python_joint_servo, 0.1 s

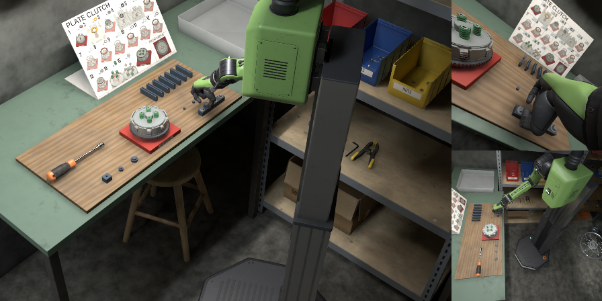R joints -26 31 102 -48 51, 334 -370 904, 0 0 -100, 87 -50 0, 4, tips 17 33 106, 18 61 108, 6 43 74, -10 40 66. Torso joints 930. Base. Camera -80 1304 2317, 14 -71 -69, -97 -22 4
arm.servo_j([-0.450, 0.547, 1.784, -0.833, 0.893])
arm.gripper.move(0.004)
arm.move_thumb(0.017, 0.033, 0.106)
arm.move_index(0.018, 0.061, 0.108)
arm.move_middle(0.006, 0.043, 0.074)
arm.move_ring(-0.010, 0.040, 0.066)
torso.move(0.930)
base.move(0.000, 0.000, 0.000)

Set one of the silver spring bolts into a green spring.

arm.servo_j([-0.426, 0.515, 1.713, -0.770, 0.839])
arm.gripper.move(0.005)
arm.move_middle(0.006, 0.044, 0.075)
arm.move_ring(-0.010, 0.040, 0.067)
